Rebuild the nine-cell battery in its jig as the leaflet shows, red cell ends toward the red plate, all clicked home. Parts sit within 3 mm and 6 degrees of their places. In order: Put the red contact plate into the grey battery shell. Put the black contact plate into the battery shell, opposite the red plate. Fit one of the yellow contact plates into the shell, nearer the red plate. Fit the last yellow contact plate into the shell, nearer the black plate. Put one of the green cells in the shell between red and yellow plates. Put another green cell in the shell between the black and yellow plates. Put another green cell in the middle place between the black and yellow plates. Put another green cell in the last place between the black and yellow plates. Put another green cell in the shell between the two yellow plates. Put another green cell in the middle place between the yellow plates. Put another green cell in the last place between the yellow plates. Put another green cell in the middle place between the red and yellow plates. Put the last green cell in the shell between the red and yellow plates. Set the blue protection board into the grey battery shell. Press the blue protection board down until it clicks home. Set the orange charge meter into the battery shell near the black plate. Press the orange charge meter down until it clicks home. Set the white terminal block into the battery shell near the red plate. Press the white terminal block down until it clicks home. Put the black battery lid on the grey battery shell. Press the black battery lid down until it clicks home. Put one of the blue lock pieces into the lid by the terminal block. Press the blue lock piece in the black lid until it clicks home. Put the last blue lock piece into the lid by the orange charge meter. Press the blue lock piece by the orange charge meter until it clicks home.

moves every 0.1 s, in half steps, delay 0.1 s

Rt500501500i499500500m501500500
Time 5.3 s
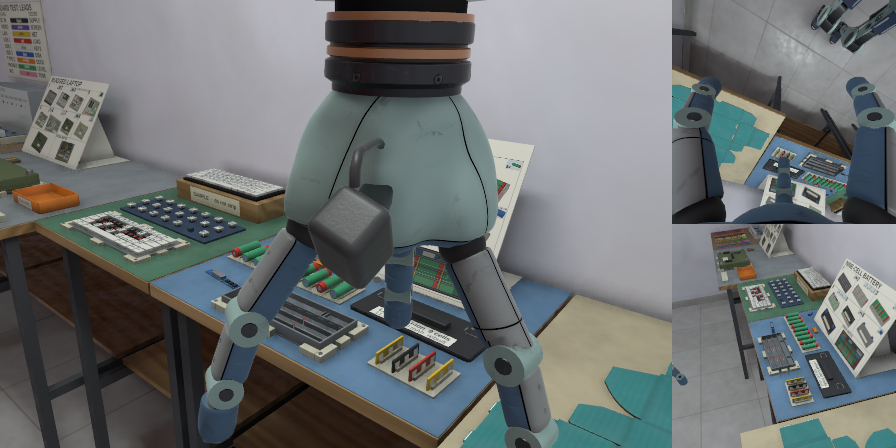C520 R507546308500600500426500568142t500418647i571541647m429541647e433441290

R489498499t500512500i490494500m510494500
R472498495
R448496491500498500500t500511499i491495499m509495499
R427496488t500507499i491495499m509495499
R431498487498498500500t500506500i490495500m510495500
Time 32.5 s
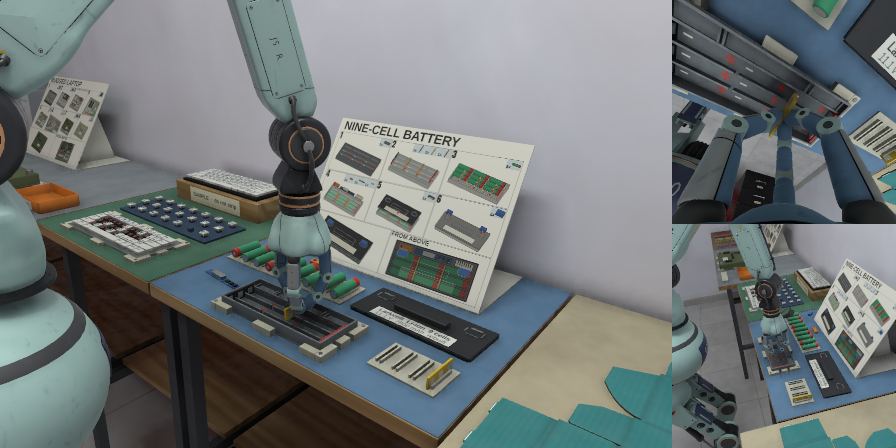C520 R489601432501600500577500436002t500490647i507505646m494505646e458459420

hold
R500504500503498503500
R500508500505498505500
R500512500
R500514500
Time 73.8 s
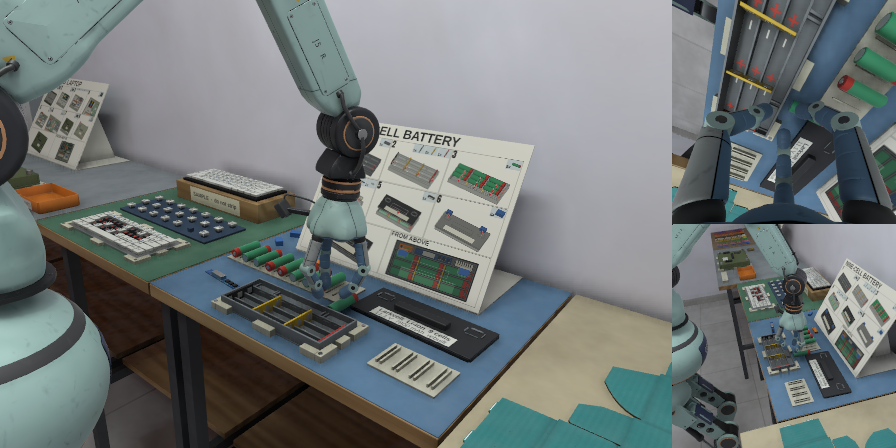C520 R500599443493600496556507582031t500477647i520512647m480511647e462464424

R509502518509402496500
R507504519507400496500
R509506518505400497500
R509508518503402497500
R506510517501412498500
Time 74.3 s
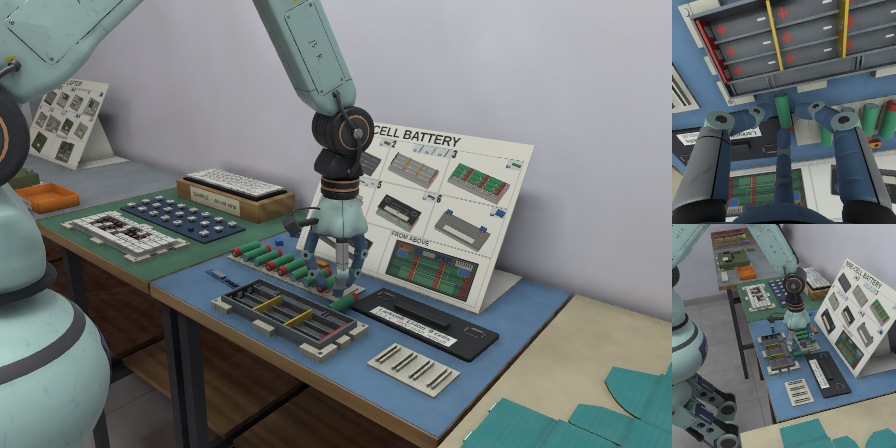C520 R503600448499600499467500594031t500477647i520512647m480511647e462465426

R505510513502426500500
R504508509502446500500
R503506505500468500500
R500504502500486500500
R500500500500496500500
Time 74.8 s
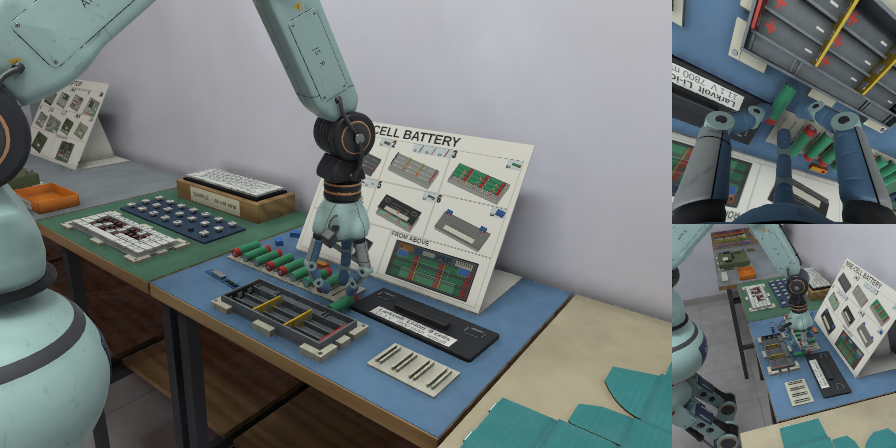C520 R504602451500600500424500565031t500477647i520512647m480511647e463467427

hold
R500500500
hold
R500508500500502500500
R500514500500504500500
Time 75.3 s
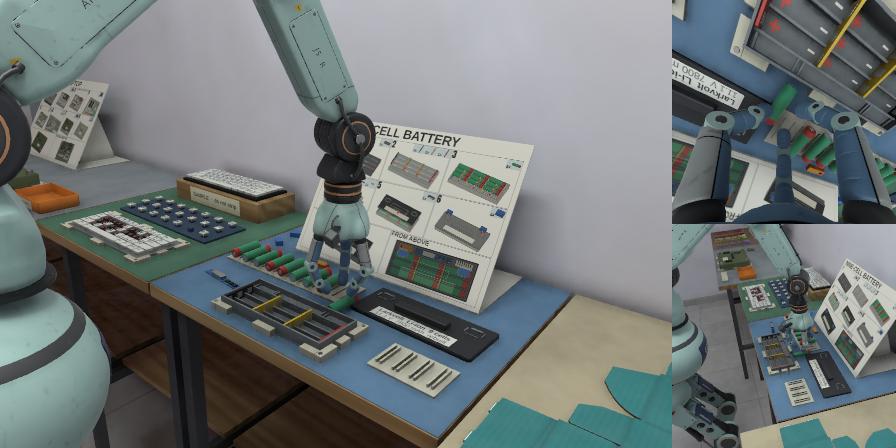C520 R504603451500600500424500565031t500477647i520512647m480511647e463467427

R502518500500504500500
R502520500500506500500
R500520500
R500516500
R500512500
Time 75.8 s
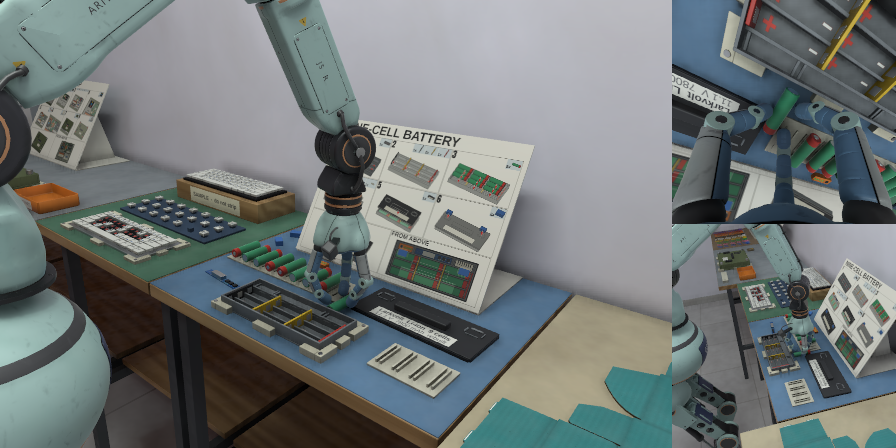C520 R504608451500600500426500567031t500477647i520512647m480511647e465471429

R500510500
R500510498500500500500
Rm498501501
Rm498501502
Rm497501502
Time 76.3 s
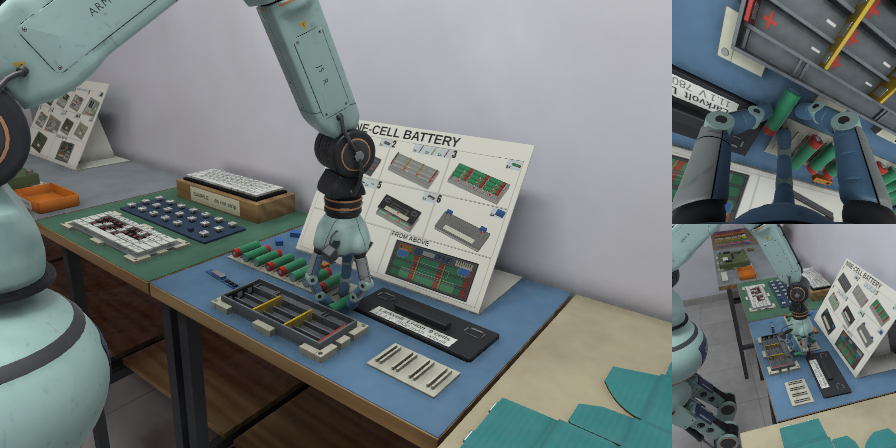C520 R505608451500600501426500567030t500477647i520512647m481512645e466471429

hold
Rm497501503
R497510497
R497512497m496501503
R497514497497498503500
hold
Rm496502504
Rm495502504
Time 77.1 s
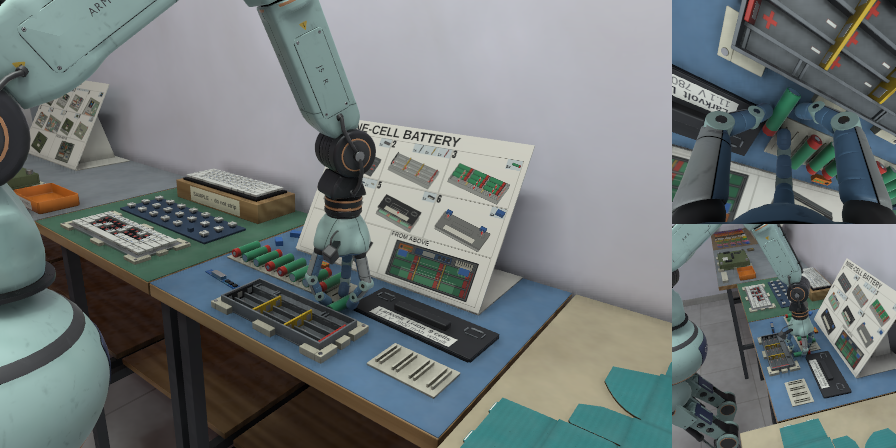C520 R504608451500600501426499567030t500477647i520512647m481511646e466471429

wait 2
R497516495m494502504
Rm494503504
R497518495496498501500
R497520495494498501500m494503505
R495520495
Rm493503505
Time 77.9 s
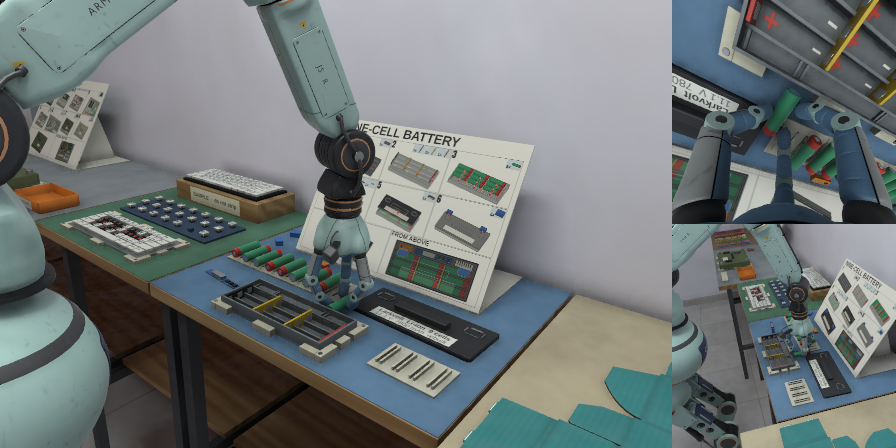C520 R504608451500600501425500566030t500477647i520512647m480511646e466471429

hold
hold
Rt500505500i491495500m506497503
Rm508496501
Rt500505500i495497500m505497501
Rt500500499i496497499m504498500
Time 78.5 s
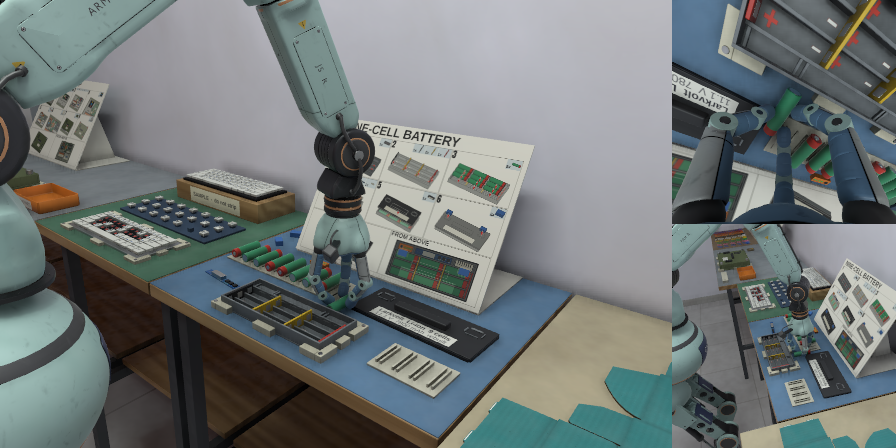C520 R504609451500600500425500566019t500479647i513509647m487508646e466472429

Rt500504498i497497498m500499500
Rt500507497i494495497m503497499
R497508497m503497499
R497496497
R497478495498506500500
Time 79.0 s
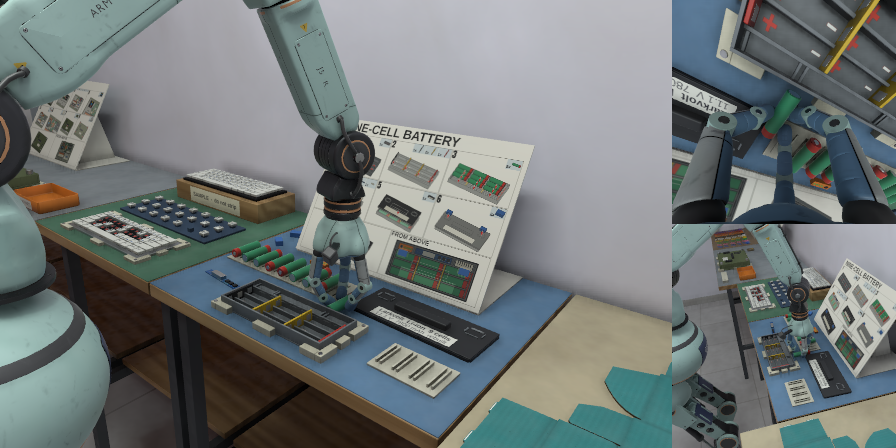C520 R504609450500600499425500566018t500479647i511509646m488508645e466472429

R496456491498516500500
R491450480497534503500
R485464465494560508500
R482480453489580513500
R480488445483590515500
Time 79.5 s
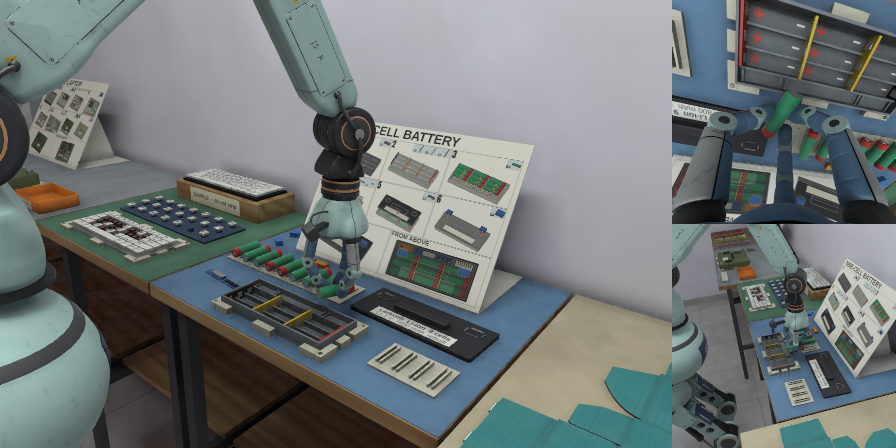C520 R501599443493600496459501591017t500479647i511509646m488508645e462465424

R477494442479596514500
R475496442474598513500
R478500448472590511500
R481506451473582507500
R484512463478564504500
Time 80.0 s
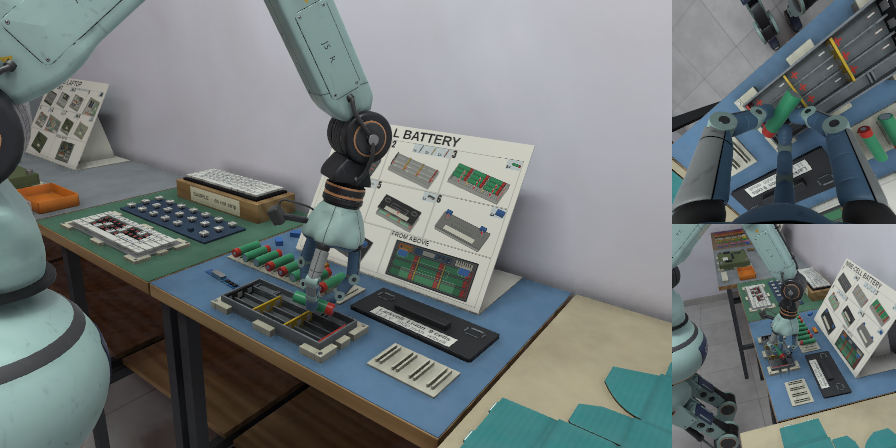C520 R494599428475596487542522588017t500479647i511509646m488509645e466466419

R490518476485540500500
R495518487491520498500
hold
R500502500500502500500
hold
